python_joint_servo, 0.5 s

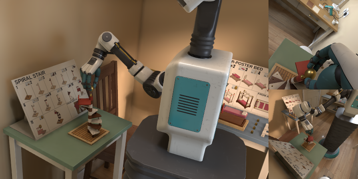R joints 34 36 93 75 -109 -55, 482 -331 259, -1 0 -100, 26 97 0, 20, tips 15 28 124, 24 62 125, 6 64 125, -10 42 59, -21 40 54. Torso joints 422. Base. Camera -84 852 872, 26 -87 -42, -94 -33 10
arm.servo_j([0.596, 0.625, 1.614, 1.301, -1.907, -0.958])
arm.gripper.move(0.020)
arm.move_thumb(0.015, 0.028, 0.124)
arm.move_index(0.024, 0.062, 0.125)
arm.move_middle(0.006, 0.064, 0.125)
arm.move_ring(-0.010, 0.042, 0.059)
arm.move_little(-0.021, 0.040, 0.054)
torso.move(0.422)
base.move(0.000, 0.000, 0.000)

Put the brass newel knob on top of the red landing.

arm.servo_j([0.585, 0.630, 1.613, 1.301, -1.898, -0.966])
arm.gripper.move(0.005)
arm.move_thumb(0.016, 0.034, 0.123)
arm.move_index(0.023, 0.059, 0.124)
arm.move_middle(0.006, 0.062, 0.124)
arm.move_ring(-0.011, 0.042, 0.059)
arm.move_little(-0.021, 0.040, 0.055)
